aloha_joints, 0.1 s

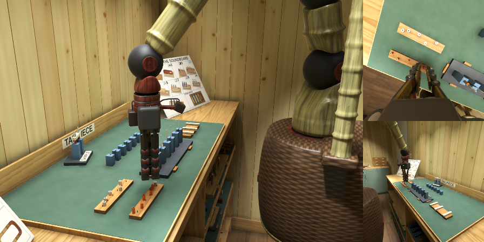R joints -45 14 33 95 -1 39 8, 414 381 80, 0 -1 -100, 61 -79 1, 15. Torso joints 267. Camera 15 1031 444, 41 -87 -29, -90 -43 0
[-0.784, 0.239, 0.578, 1.650, -0.010, 0.672, 0.137, 0.12, 0.267]

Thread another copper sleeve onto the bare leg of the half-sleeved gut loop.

[-0.783, 0.255, 0.592, 1.648, 0.000, 0.640, 0.027, 0.12, 0.267]
